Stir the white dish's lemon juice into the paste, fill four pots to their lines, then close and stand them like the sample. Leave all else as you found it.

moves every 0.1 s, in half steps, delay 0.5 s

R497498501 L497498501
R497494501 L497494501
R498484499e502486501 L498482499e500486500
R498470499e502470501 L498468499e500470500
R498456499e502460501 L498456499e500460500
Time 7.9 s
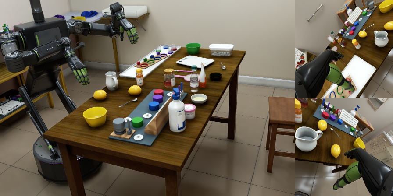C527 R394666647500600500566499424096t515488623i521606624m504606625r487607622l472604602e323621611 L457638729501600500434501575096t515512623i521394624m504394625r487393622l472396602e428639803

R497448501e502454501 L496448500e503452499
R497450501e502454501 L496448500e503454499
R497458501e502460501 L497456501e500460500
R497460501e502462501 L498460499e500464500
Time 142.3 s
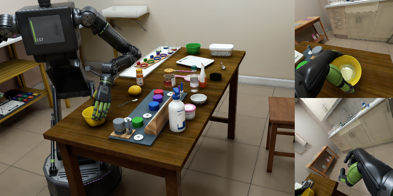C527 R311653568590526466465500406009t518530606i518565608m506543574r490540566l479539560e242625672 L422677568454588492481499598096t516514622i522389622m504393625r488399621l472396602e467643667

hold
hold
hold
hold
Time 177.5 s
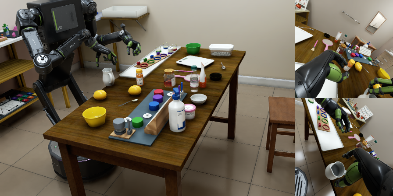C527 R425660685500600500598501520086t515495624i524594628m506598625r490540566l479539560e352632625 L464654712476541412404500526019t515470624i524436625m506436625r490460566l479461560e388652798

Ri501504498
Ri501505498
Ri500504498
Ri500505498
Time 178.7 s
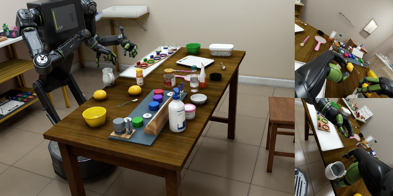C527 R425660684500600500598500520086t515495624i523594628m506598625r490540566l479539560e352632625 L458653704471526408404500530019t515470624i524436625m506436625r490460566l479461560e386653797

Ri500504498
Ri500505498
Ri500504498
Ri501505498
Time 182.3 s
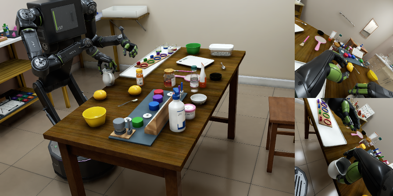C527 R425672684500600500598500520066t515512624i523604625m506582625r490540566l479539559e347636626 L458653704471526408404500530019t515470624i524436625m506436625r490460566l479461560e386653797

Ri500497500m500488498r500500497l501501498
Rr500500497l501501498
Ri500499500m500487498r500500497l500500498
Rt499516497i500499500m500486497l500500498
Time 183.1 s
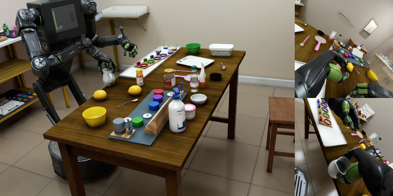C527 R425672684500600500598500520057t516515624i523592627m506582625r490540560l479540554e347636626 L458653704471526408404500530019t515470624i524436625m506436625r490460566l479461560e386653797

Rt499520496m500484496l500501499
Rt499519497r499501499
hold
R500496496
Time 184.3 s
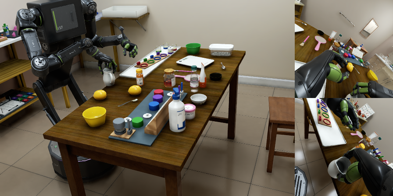C527 R426672682499600500598501520054t515516624i523589628m506582626r490543556l478542550e347635625 L458653704471526408404500530019t515470624i524436625m506436625r490460566l479461560e386653797

R511496469
R509496468
R509496468
R510496471
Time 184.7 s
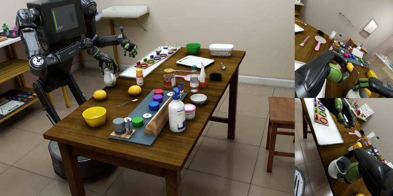C527 R428671676499600500598501520054t515516624i523589628m506582626r490543556l478542550e347633623 L458653704471526408404500530019t515470624i524436625m506436625r490460566l479461560e386653797

R508498474
R506500482
R502500489
hold
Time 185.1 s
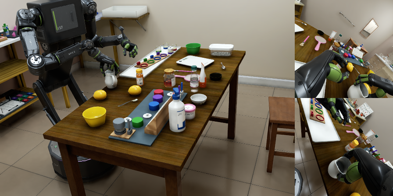C527 R430671670499600500598501520054t515516624i523589628m506582626r490543556l478542550e345631621 L458653704471526408404500530019t515470624i524436625m506436625r490460566l479461560e386653797

R498496499
hold
hold
R497498501
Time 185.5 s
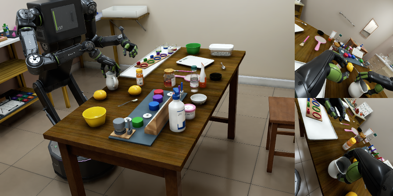C527 R432671665499600500598501520054t515516624i523589628m506582626r490543556l478542550e345629619 L458653704471526408404500530019t515470624i524436625m506436625r490460566l479461560e386653797

R497502501
R497506501t498518497m501483496
R497508501
R497496501
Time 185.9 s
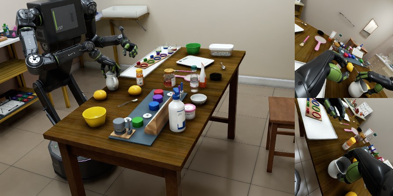C527 R432671665499600500598501520054t515516624i523589628m506582626r490543556l478542550e345629619 L458653704471526408404500530019t515470624i524436625m506436625r490460566l479461560e386653797

hold
R500496500
hold
hold
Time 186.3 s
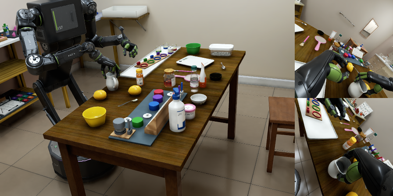C527 R432672665500600500598500520055t515516624i523589628m507582626r490543556l478542550e344630619 L458653704471526408404500530019t515470624i524436625m506436625r490460566l479461560e386653797

Rt501519497m499484496
R498498499t501516497m499486497
R498500499t500507499m500494499
Rt499499500i500501500m501501500
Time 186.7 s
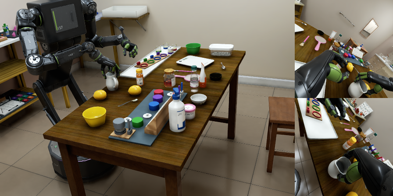C527 R432672665499600500598501520055t514516624i523589628m507582626r490543556l478542550e344630619 L458653704471526408404500530019t515470624i524436625m506436625r490460566l479461560e386653797

Rt499497500i500503500m501503500
Rt499496500i500505500m500505500
Rt500483500i500509499m499514500r500498504l500498503
Ri500510498m499512500l500499503
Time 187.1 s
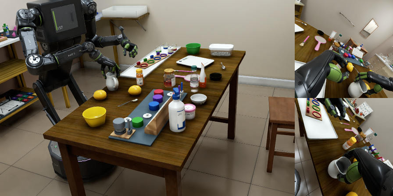C527 R432672665500600500598500520055t514516624i523589628m507582626r490543556l478542550e344630619 L458653704471526408404500530019t515470624i524436625m506436625r490460566l479461560e386653797

Rt501489500i500508498r500498507l501498505
Ri500503499m500501500r500500504l501499503
Rt501500500i500498500r500500504l500500502
Ri501497500l500500502
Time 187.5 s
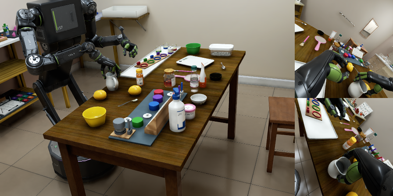C527 R432672665500600500598500520062t514512624i523592628m508585626r490543556l478542550e344630619 L458653704471526408404500530019t515470624i524436625m506436625r490460566l479461560e386653797

Ri501501499r500500502
Ri501503498r500500502l500500502
Ri500504498
Ri500504498r500499501l500500501
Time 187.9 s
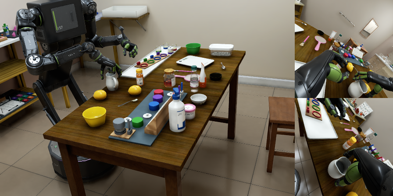C527 R432672665500600500598500520088t514497625i523602626m507597626r490541562l479540556e344630619 L458653704471526408404500530019t515470624i524436625m506436625r490460566l479461560e386653797

Ri500505498
R499490502i500505498
R497478501i501505498l501500501
R498462499501502498500i501504498
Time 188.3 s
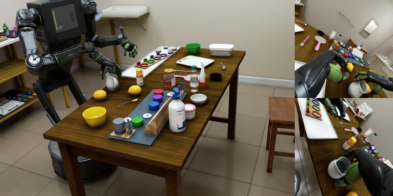C527 R432672665500600500598500520083t515497625i524595627m507596626r490541565l478540558e344630619 L458653704471526408404500530019t515470624i524436625m506436625r490460566l479461560e386653797

R495452497503502499500i501504498l501499501
R489450491509510501500i500504498
R482454480519518499500i500504498
R468466468531530499500i500504498
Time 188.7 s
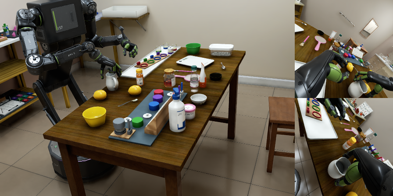C527 R432671665500600500598500520084t515497625i523595627m507596626r490540566l478540559e345629619 L458653704471526408404500530019t515470624i524436625m506436625r490460566l479461560e386653797

R454480455542542499500i500504498
R444488449549550496500i500504498
R440494444551554492500i501504498
R435496441551554488500i501504498
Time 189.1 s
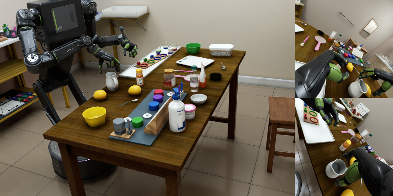C527 R432663664500600503599499516084t515497625i524595627m507596626r490540566l479539560e344627617 L458653704471526408404500530019t515470624i524436625m506436625r490460566l479461560e386653797

R431496439551554483500i501505498
R427496439550554478500i500505498
R426498441546554473500i500505498e360460530
R432498447537548473500i500504498e384456532
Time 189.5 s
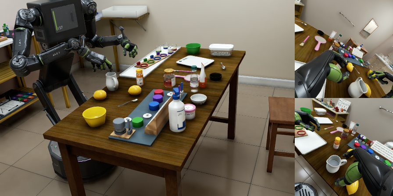C527 R422657655509593534598497482083t515497625i523595627m507596626r490540566l479539560e327628614 L458653704471526408405500530019t515470624i524436625m506436625r490460566l479461560e386653797

R441498454528540475500i500504498
R447498460523534476500i500504498
R447500460521534475500i501504498
R443500458521534475500i501504498
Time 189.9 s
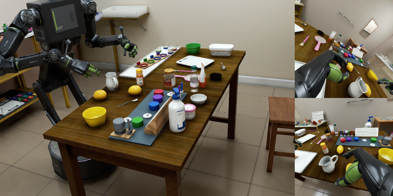C527 R408656643540572556583498444084t515497625i524595627m507596626r490540566l479539560e296626618 L458653703471526408405500530019t515470624i524436625m506436625r490460566l479461560e386653797

R442500457520534474500i501504498
R450500462516532477500i500504498
R461502468513526482500i500504498
R477502480507516488500i500504498
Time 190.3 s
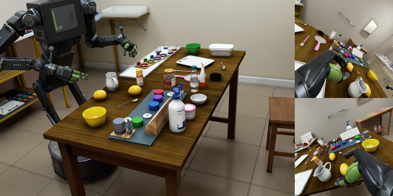C527 R396654633568550553563498422083t515497625i523595627m507596626r490540566l479539560e275620626 L458653704471526408405500530019t515470624i524436625m506436625r490460566l479461560e386653797

R492500491i500505498
R499500497i500505498
Ri501505498
Ri501504498
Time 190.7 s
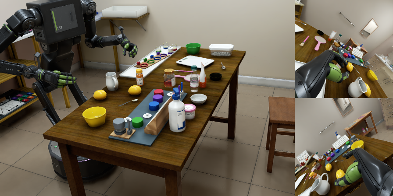C527 R385653624587530540542499409083t515497625i524595627m507596626r490540566l479539560e263624644 L458653704471526408405500530019t515470624i524436625m506436625r490460566l479461560e386653797

Ri501504498
Ri500504498
Ri500504498
R504500500i500504498
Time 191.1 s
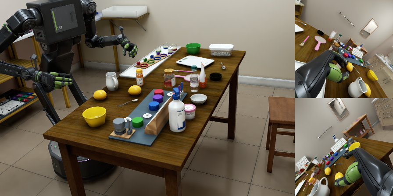C527 R383653622589526537538499408084t515497625i523595627m507596626r490540566l479539560e261626650 L458653704471526408404500530019t515470624i524436625m506436625r490460566l479461560e386653797

Ri500504498
R504500500i500504498
R503500499i501504498
Ri501504498
